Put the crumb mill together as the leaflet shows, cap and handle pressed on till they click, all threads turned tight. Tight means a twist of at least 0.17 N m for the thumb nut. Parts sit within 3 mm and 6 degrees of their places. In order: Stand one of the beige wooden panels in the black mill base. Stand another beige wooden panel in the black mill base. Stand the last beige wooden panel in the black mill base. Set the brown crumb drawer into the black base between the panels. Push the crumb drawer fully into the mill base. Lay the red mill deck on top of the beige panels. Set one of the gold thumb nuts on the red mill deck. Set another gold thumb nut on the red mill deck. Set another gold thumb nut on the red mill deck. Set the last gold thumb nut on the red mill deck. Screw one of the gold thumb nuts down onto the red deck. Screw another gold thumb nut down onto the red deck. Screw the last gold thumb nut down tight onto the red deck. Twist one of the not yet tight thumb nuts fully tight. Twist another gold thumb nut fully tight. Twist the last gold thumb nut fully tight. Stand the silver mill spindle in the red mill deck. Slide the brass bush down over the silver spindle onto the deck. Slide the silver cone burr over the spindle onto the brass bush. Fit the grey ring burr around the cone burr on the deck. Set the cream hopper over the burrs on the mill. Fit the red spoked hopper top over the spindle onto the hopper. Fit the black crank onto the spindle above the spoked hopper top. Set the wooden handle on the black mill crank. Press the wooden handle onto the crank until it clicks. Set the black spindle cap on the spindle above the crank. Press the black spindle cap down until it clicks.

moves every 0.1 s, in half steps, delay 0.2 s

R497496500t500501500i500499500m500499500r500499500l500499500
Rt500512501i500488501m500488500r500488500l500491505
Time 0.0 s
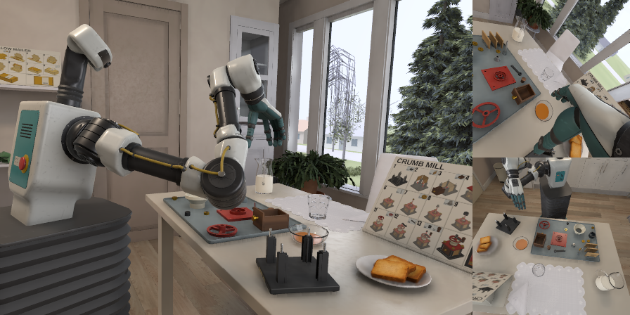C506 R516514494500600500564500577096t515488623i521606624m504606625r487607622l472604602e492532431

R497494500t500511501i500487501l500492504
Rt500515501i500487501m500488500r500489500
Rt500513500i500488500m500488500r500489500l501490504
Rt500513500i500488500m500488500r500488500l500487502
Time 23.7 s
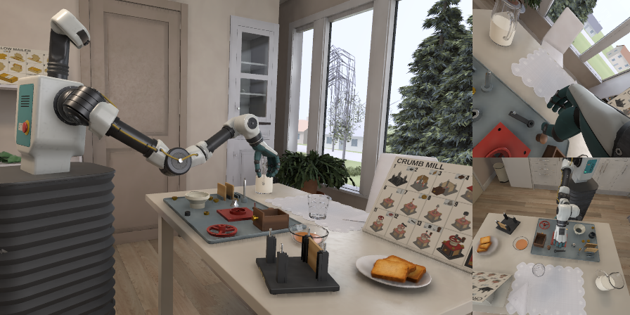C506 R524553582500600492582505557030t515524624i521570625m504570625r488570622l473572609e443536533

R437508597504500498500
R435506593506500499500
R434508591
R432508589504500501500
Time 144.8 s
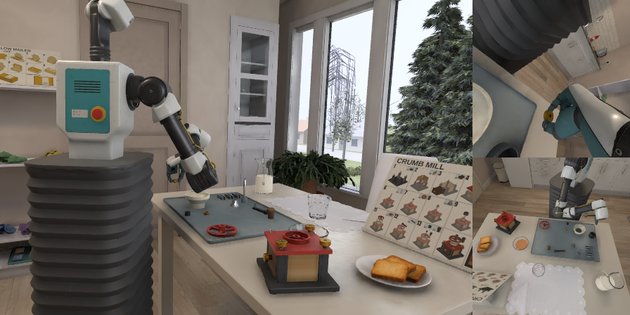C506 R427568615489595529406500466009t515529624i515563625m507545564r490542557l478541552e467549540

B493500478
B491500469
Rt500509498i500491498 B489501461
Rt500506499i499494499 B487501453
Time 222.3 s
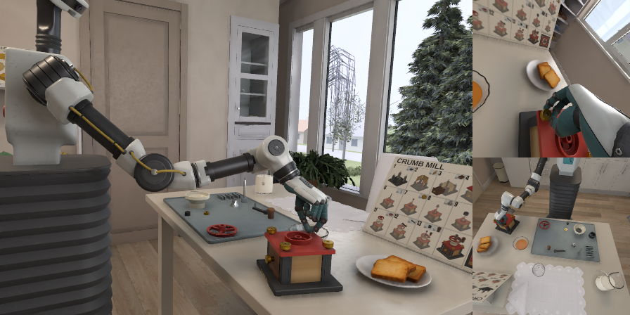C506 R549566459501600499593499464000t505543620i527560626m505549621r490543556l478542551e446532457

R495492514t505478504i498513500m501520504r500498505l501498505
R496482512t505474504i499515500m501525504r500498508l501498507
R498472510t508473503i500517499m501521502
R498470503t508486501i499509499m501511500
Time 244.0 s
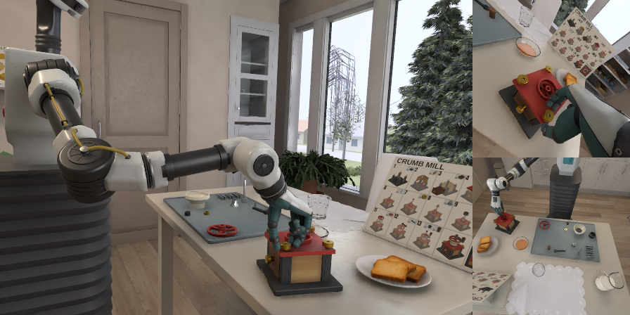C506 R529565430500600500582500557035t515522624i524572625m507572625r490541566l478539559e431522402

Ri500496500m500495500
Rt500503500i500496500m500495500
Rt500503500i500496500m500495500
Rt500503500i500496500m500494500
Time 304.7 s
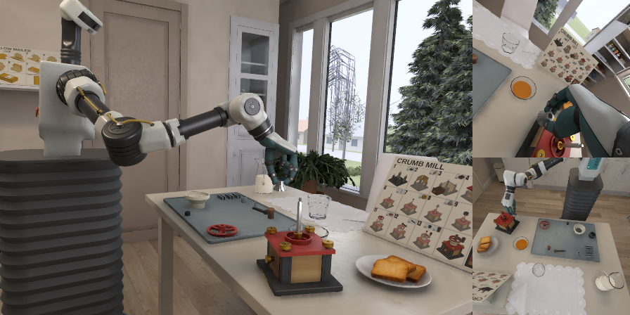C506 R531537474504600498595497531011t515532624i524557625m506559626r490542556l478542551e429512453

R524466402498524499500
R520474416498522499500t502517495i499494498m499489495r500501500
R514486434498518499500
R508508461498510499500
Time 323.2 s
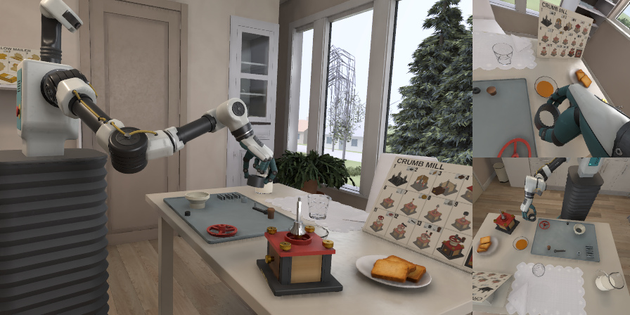C506 R516542505491597524597514479048t516513624i524577625m506577625r490542556l478542551e427519465

R529476410497538493500
R529476410499538492500
R528476412499538492500
R526474411499538492500
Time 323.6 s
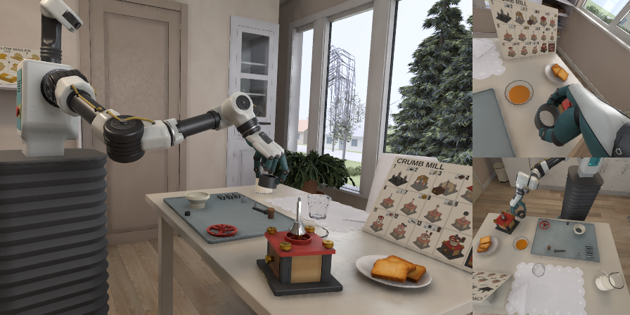C506 R524538486501597524587511453048t516513624i524577625m506577625r490542556l478542551e427511458

R524474410499538492500
R523476411499538492500
R523476411499538492500
R524480414499536492500
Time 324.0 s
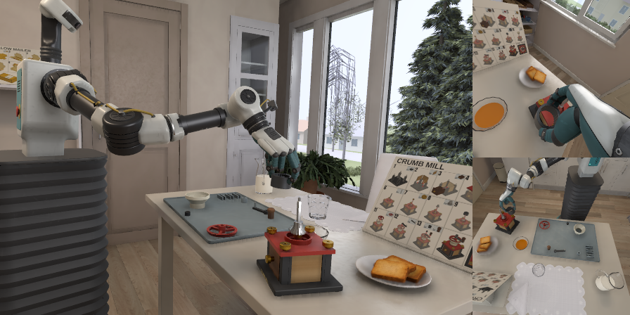C506 R531534467513597522572506430048t516513624i524577625m506577625r490542556l478542551e428506456

R522488420497534493500
R515510437497528493500
R510534458496520495500
R503550478497510498500
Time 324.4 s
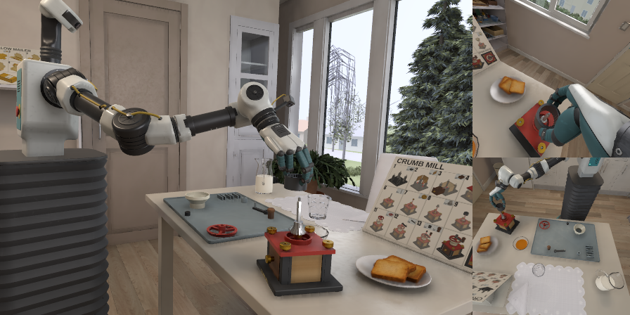C506 R537531449523596516551502414048t516513624i524577625m506577625r490542556l478542551e432506462

R497556493498504499500
R496558499
R494558501
R494556501
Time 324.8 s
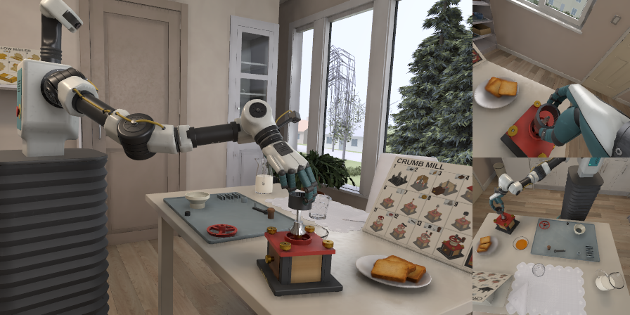C506 R538543444525596513546500411048t516513624i524577625m506577625r490542556l478542551e433510466

R494546501
R496526502
R494504501
hold
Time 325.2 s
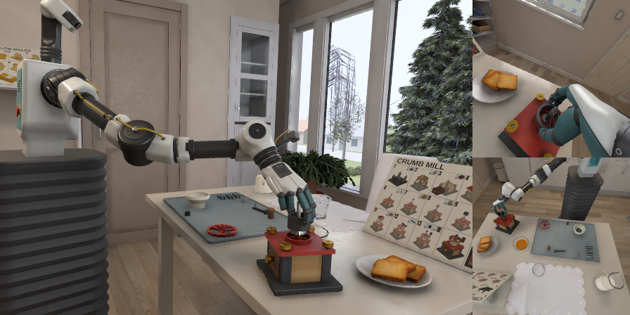C506 R538555444525596513545500411048t516513624i524577625m506577625r490542556l478542551e432514469

hold
hold
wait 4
R492500501501500498500
R492508501
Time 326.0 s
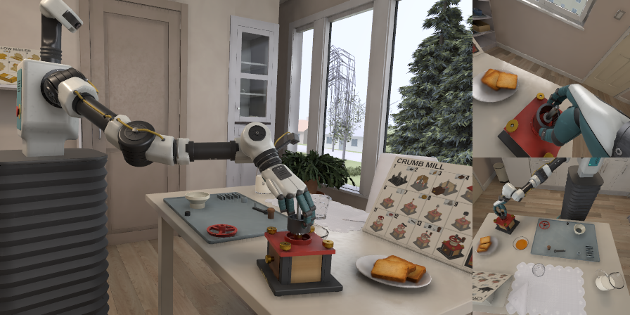C506 R538555444526596513546500411048t516513624i524577625m506577625r490542556l478542551e432515469

R494512501
R494510501
R494510501
R494508501
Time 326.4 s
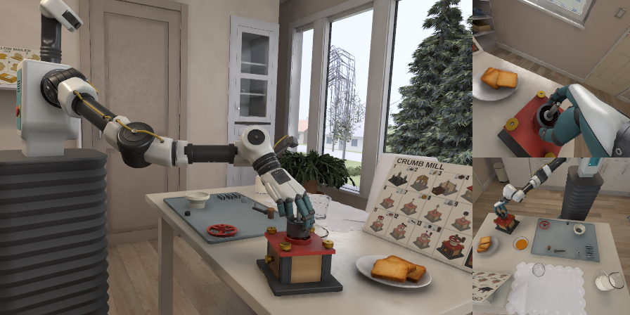C506 R538558444526596514546500411048t516513624i524577625m506577625r490542556l478542551e432515469

hold
hold
R494492501
R494482501
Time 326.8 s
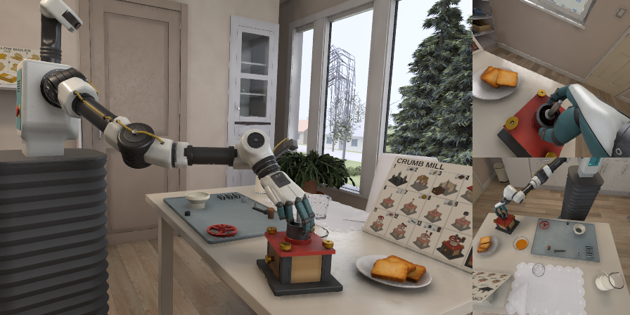C506 R538559444526596514546500411048t516514624i524577625m506577625r490542556l478542551e432516470

R494474501
R496468502
R494478501
hold
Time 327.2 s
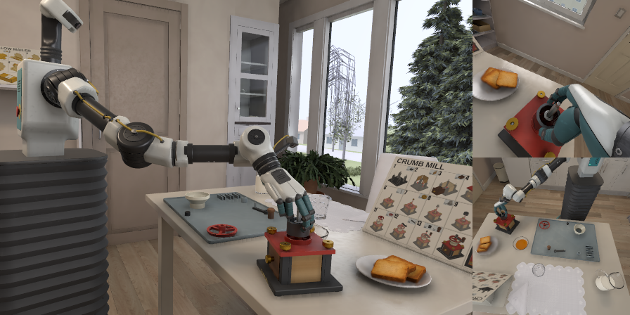C506 R538557444526596514545500411048t516514624i524577625m506577625r490542556l478542551e432515469

hold
hold
R496502499
R496508499
R496510502
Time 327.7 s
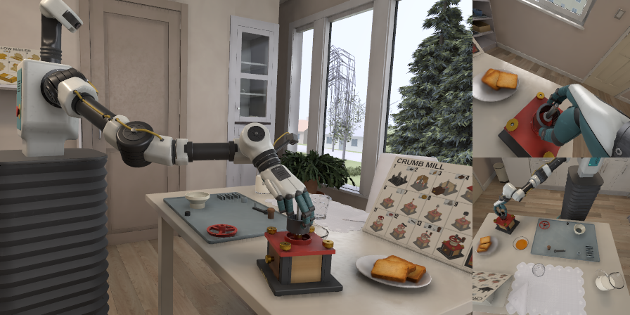C506 R538556444526596514546500411048t516514624i524577625m506577625r490542556l478542551e432515468

R496510502
R496508499
R496506499
Rt500530493i498484497r500501500
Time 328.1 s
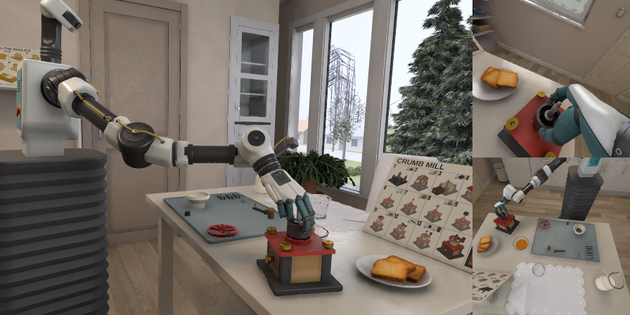C506 R538559444526596514546500411048t516514624i524577625m506577625r490542556l478542551e432516470

R494498501
R494494501
hold
hold
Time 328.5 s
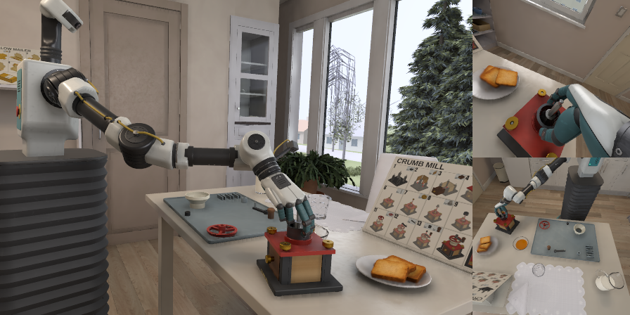C506 R538560444526596514546500411048t515514624i524577625m506577625r490543556l478542551e432516471

R494500501
R494506501t503530494m500484495
R494506501
hold
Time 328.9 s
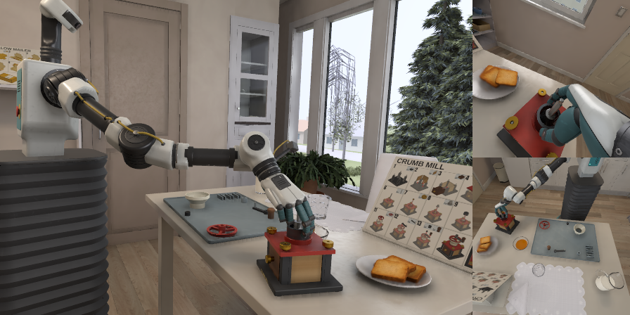C506 R538561444526596514546500411048t514514624i524577625m506577625r490543556l478542551e432516471

hold
Rt502523496i499488498m500488497
R494494501t500508499i500496499m500496499
Rt500499500i500501500m500501500
Rt500497500i500503500m500503500
Rt500496500i500505500m500505500
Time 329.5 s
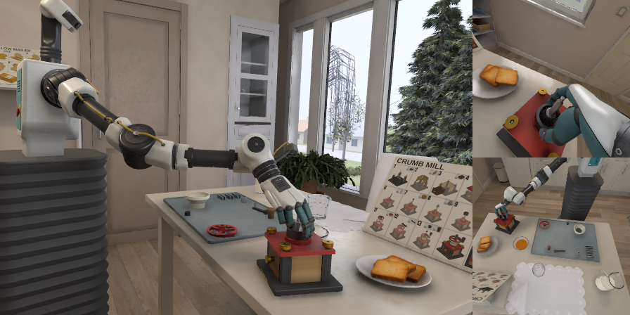C506 R538562444526596514546500411050t515512624i524577625m506577625r490543556l478542551e432517471

R494492501t500488500i500515500m500515500r500498503l500498504
R494478501t500490500i500512500m500512500r500498506l500499503
R494464501t500494500r500499504l501498506
R496468499r500499503l500499503
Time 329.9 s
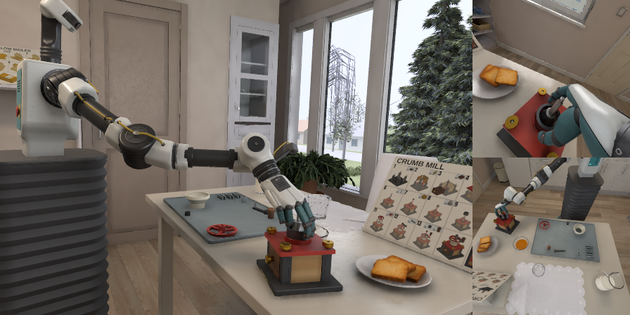C506 R538561444526596514545500411068t515504625i524587626m506587626r490542557l478541552e432517471

Rt500501500r500500502l500500503
R496494502t500501500l500500502
Rr500500502
Rr500500502l500500502
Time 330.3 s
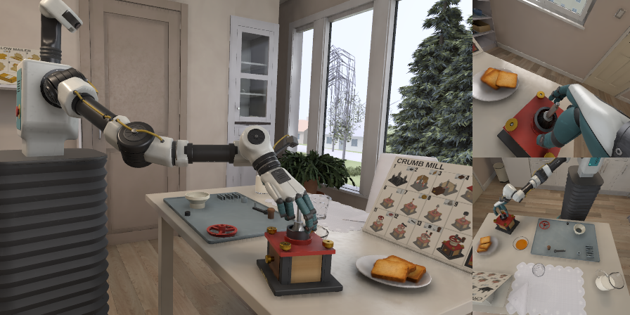C506 R538557444526596514545500411075t515501624i524591625m506592625r490541562l478540557e432515469

Rr500500502l500500501
R494480501t500511500i500488500m500488500r500499503l501499502
R494454501l501499501
R496430499t500511500i500488500m500488500
R496414499t500510500i500488500m500488500
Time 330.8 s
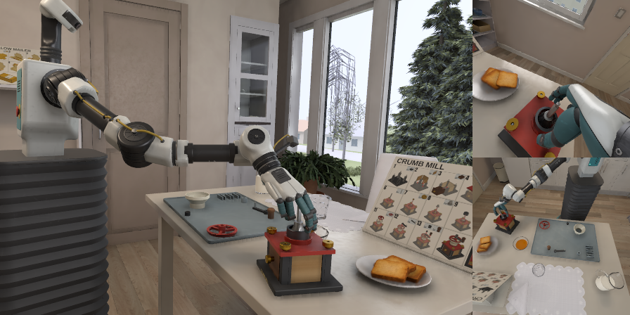C506 R538556444526596514546500411071t515503625i524589625m506590625r490541565l478540559e432515469

R495408504t500510500i500488500m500488500
R493406510499496502500t500510500i500495500m500495500
R488420531499490504500t500509500i500495500m500495500
R480440557500480507500t501505499i499496499m500496499r500501499l500500499
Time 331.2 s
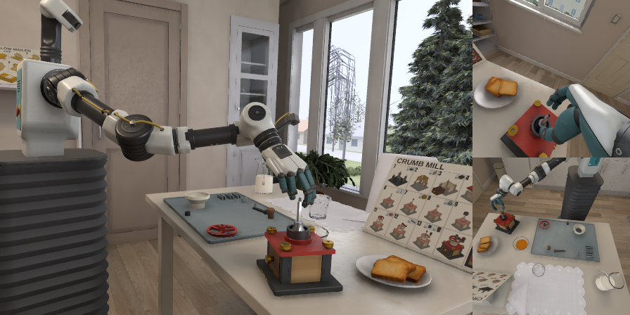C506 R538540444526596514545500411040t515517625i524572626m506573626r490540566l479539560e433510465

R474470582500472510500t500503500i500497500m500497500r500501500l500501500
R471498594498466510500t500507498i499496499m500496499r500500499l500500499
R469518603498464510500t501515497i499493499m500494498r500500497l500500498
R467526604498464513500t500499500i500501500m500501500r499500500l500499500
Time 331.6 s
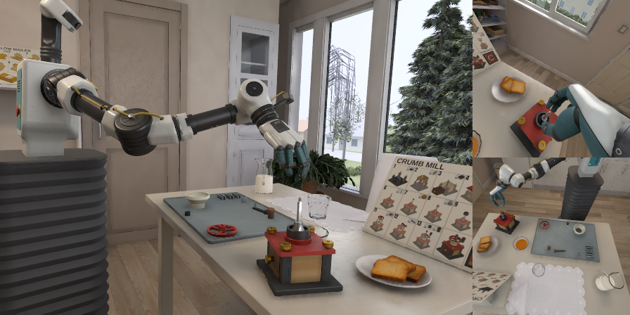C506 R535528455520597516556502417026t515526624i524567625m506567625r490540566l479539559e433507463

R468524602498464513500r500500501l500500501
R467524604498464510500r500500502
R466524601497464508500
R464524600498464510500
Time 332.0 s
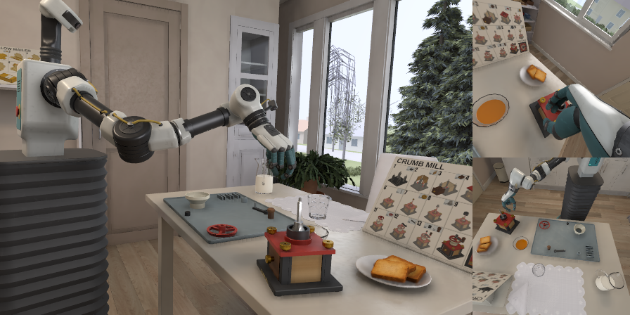C506 R528534477507598517575506435021t515530624i523566625m506566625r490540565l479539559e431512465

R462524600498464510500
R461522602497464508500
R457524599497464508500
R457524597497466508500
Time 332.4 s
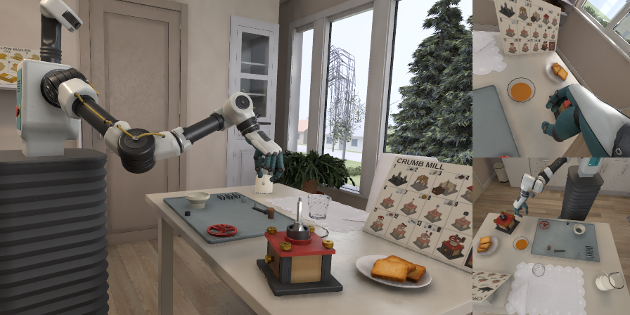C506 R521539498496599515589511456027t515526624i524568625m506568625r490540566l478539560e431521474

R456524598497466508500
R456524598497466508500
R453524599495464507500
R451524598497464505500
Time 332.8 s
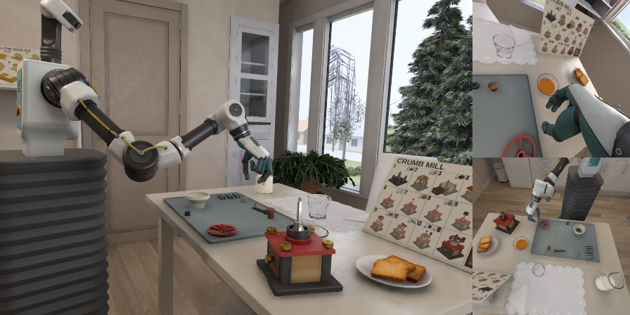C506 R512545519487599510597515480027t515526624i524568625m506568625r490540566l478539560e429530487

R450524597497466505500
R449524594497466505500
R448524595497464505500
R446524594498464503500
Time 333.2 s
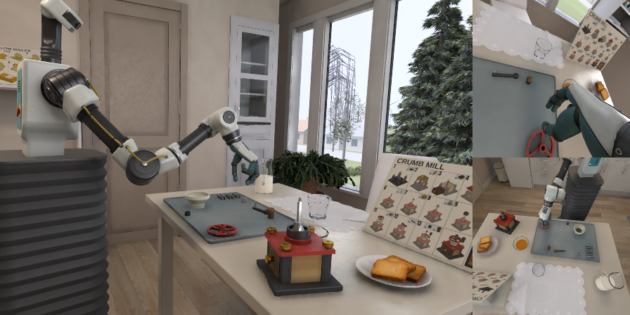C506 R502551539481598503598519505027t515526624i524568625m506568625r490540566l478539560e424538504

R445524593498466503500
R445524593498466503500
R445524593498466503500
R443526592498466503500
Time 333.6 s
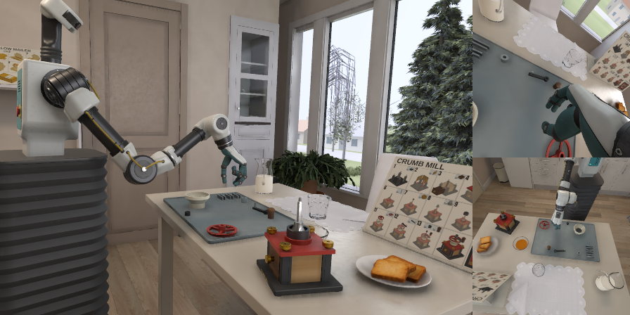C506 R491557559478598496593522529027t515526624i524568625m506568625r490540566l478539560e416542521

R440526592499464502500
R440524590497464500500
R440524590497466500500
R441524588498468499500
